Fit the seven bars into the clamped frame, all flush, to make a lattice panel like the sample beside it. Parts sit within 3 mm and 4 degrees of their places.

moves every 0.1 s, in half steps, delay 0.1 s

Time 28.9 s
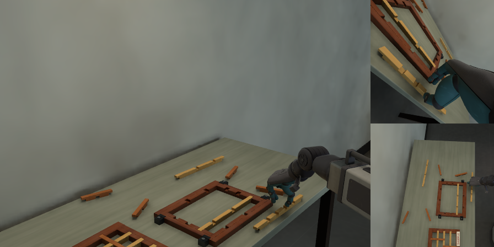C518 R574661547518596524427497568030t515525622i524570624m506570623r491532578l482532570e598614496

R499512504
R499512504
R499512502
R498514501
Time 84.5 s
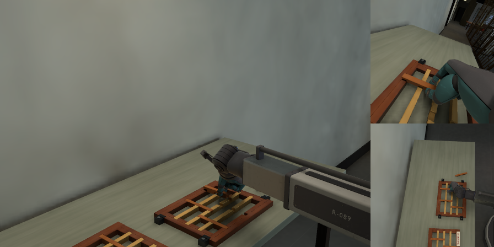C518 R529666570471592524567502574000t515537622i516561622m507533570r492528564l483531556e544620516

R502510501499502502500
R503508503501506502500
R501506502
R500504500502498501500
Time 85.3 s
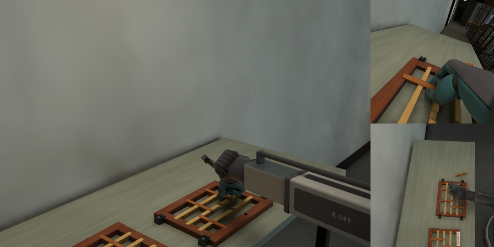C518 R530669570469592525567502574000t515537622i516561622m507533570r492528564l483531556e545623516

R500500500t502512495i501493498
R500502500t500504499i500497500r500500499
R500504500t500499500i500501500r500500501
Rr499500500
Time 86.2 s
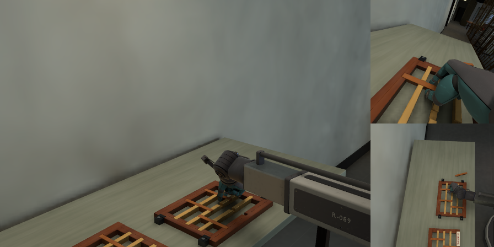C518 R530670570469592525567502574000t515533622i516564623m507533570r492528565l483531557e545623516

Rt500493499i499505500m500502511r500502508l500501510
Rt500497500m500501505r500502507l500501506
Rt500499500m500500507r500501505
R499492502m500501506r499501503l500501502
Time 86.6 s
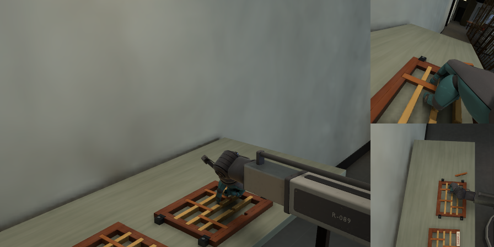C518 R530670570469592525567502574013t515525622i515570623m507534580r492530574l482531565e545623516

R499478502r499501504l500501506
R509464504
R522452510500496500500i500499500m499501502
R546454520499490498500
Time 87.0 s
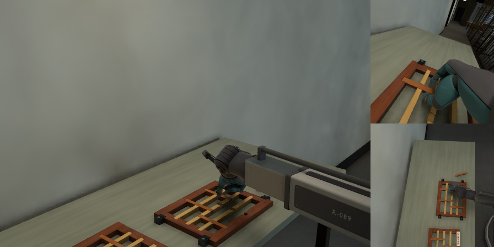C518 R531664571469592525567502574013t515525622i515571623m507535585r491531578l482532570e545620516

R570462531499486496500
R588478534502484494500
R597490534502484494500
R602498529502482494500
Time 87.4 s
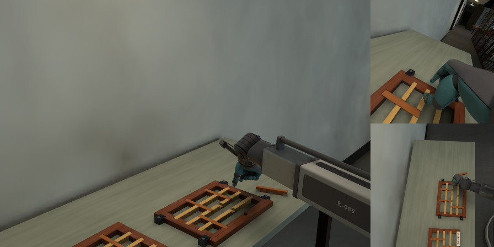C518 R546657577470593522559500581013t515525622i515570623m506536587r491531579l482532570e559613520

R601500524502482492500
R599506518502482492500
R594512512502482494500
R581516507502486494500
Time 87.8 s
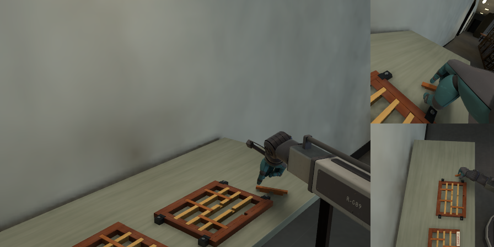C518 R567658582471594519547497588013t515525622i515570623m506536587r491531579l482532570e579613523

R563518504501488496500
R543518501501492496500
R529516501501496498500
R514510502501498498500
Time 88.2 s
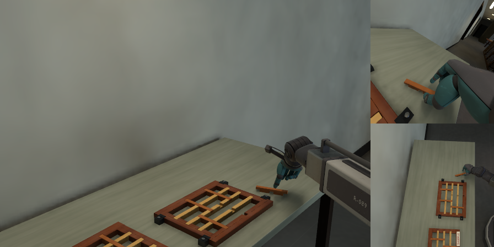C518 R580662582472595517540495592013t515525622i515570623m506536587r491531579l482532570e593616523

hold
hold
hold
R498504499
R498510499502500501500
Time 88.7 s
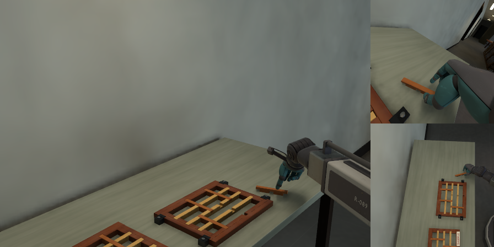C518 R581663582473595518539494592013t515525622i515570623m506536587r491531579l482532570e594618523

R499512502
R499512502
R498512501
R498512499
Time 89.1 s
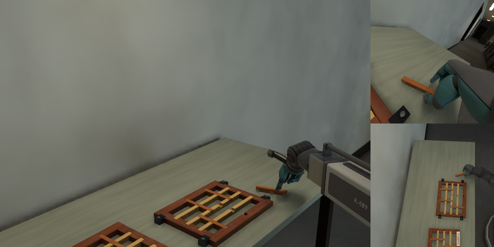C518 R581665582472594518539494592013t515525622i515570623m506536587r491531579l482532570e594619522

R499512502t500504500i500498500
R499512502t500505500i500497500
R499512502t500505500i500497500
R498512499t500505500i500496500
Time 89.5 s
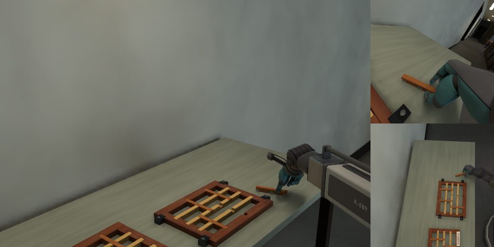C518 R581667582472594518539494592008t515528622i515568623m506536587r491531579l482532570e594622522

R500512500t500505500i501495500
R499512502t500505500i501495499
R499508502t500505500i501495499
Ri500498500
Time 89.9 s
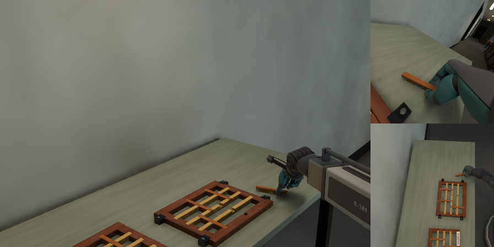C518 R581670582472594518539494592000t515534622i516562622m506536587r491531579l482532570e594624522

Rt500502499i499503501
Rt500506497i500498500m501500497r500499497l500500499
Rt501510495i501491498m501498496r500499496l501499496
Rt501509496i502488497m500498496l502499496
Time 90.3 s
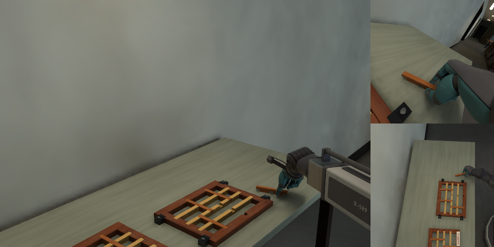C518 R581670582472594518539494592000t515537621i516563622m506536585r491531578l482532569e594624522

Rt501511496i502486496m500498496r500499496l502500496
Rm500498496r500499496l501499496
Rt501512496i502488497m500499496r500499496l501499496
Rt501513496i502489497m500499496r500499496l501499496
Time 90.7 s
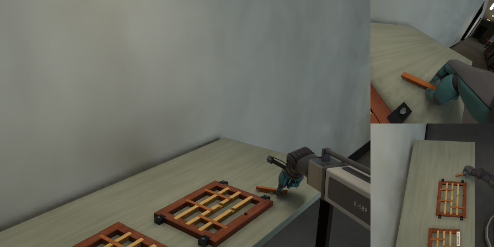C518 R581670582472594518539494592000t515537621i516561622m507533580r491530573l484531563e594624522

R498496499m500499496r500499496l501500497
R498484499t501512496m500499496r500499496l500500498
R496472499m500499496r500499496l500500498
R483458493500502500500m500500496r500500496
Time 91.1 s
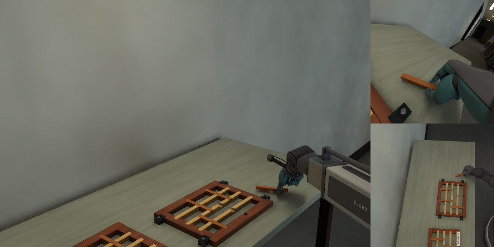C518 R581668582472594518539494592000t515537622i516561622m507532575r492528569l484530559e594623522

R465450485500506500500
R440456468500512500500m500500497r500500496l500501499
R419470454499518502500
R411486444499520502500
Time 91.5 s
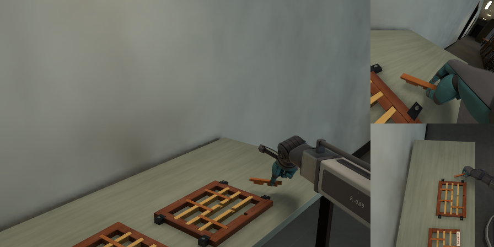C518 R572658577473594520545494589000t515537622i516561622m507532571r492528566l483531557e587615519

R411494437499520504500
R415500430499518504500
R422504426499518502500
R429512423499518502500
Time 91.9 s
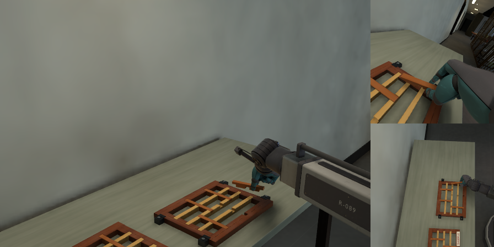C518 R554657563475594524558495582000t515537622i516561622m507532571r492528565l483531556e569613507

R437518426499518502500
R451522435499514502500
R464522449499510502500
R478520467499506502500t503512496m500501499r500501498
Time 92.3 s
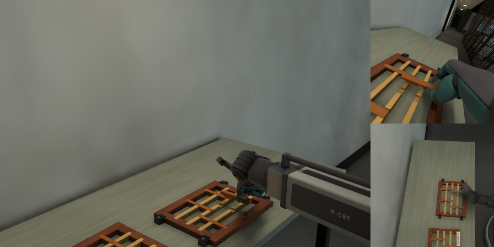C518 R542661548477593528567495574000t515537622i516561622m507532571r492528565l483531556e556616494

R487516480498504501500
hold
hold
hold
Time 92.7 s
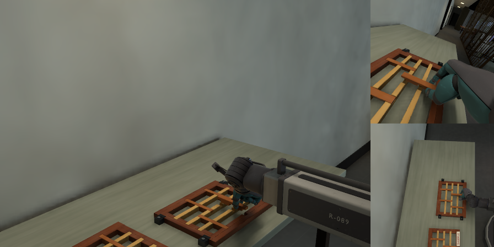C518 R540663544477593528569496572000t516537622i516561622m507533570r492529565l483531556e553618490

R501506502494498500500
R501512502489496503500
R501518502
R499520502498496501500
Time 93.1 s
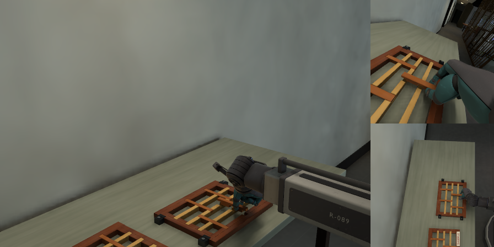C518 R540665544475594523568500573000t516537622i516561622m507533570r492529565l483531556e553618492

R498518499
R498514499500496500500
R499512502500502500500
R503510505502506501500
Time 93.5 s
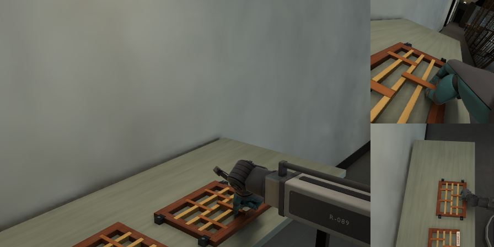C518 R540668544474594522566500575000t516537622i516561622m507533570r492529565l483531556e554621492

R501506502
R500504500501498502500
R499504502
hold
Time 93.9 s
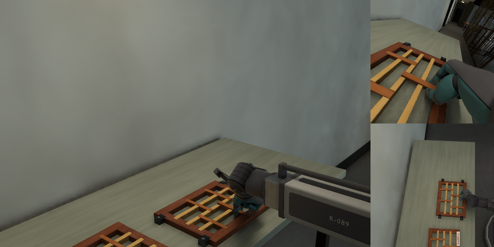C518 R540670544473593524567500574000t516537622i516561622m507533570r492529565l483531556e554622491

hold
hold
R500504500t501506498i501494499r500500499
R500508500t500499500i500499500r500500501l501500500
R499504502i500501500r499500500l500500499
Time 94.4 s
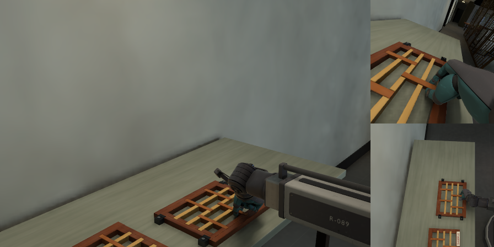C518 R540670544473593524567500574000t516537622i516562622m507533570r492529565l483531556e555623491

Rt500499500r500500499l499500500
Rt500499500i500501500r500500499l500500501
Ri500501500l500500501
Rt500495500i500505500m500500501r500500501
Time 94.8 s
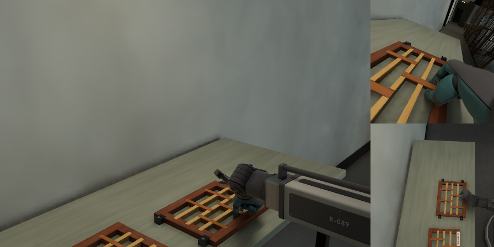C518 R540670544473593524567500574000t516535622i516563622m507533570r492529565l483531556e554623491

Rt499492500i499508501m500502505r500500503l500499505
Rt499491500i499508501m500501510r500502509l500500509
Ri499505500m500502512l500500506
Rr499501506l500502508
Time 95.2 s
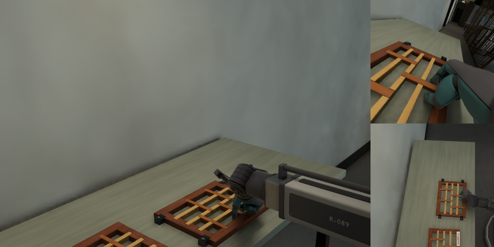C518 R540670544473593524567500574011t515526622i516572623m507534577r492530571l483530562e554623491

Rt500499500i499499500m500502504r499501505l500502507
R499488502m499501504r500501503
R499474502i500498500r500501502
R500454500m500501502l500500502
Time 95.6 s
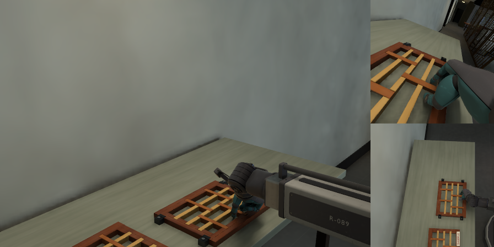C518 R540669544473593524567500574014t515525622i515571623m506536585r491531578l482532569e554622491

R500434500m500501501
R499416502
R499408502
R499412502
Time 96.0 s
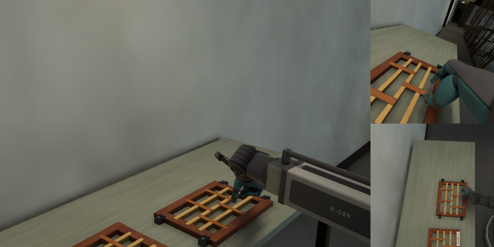C518 R540654544473593524567500574014t515525622i515570623m506537586r491532579l482532570e555612491

R499426502
R499446502
R499464502
R499482502
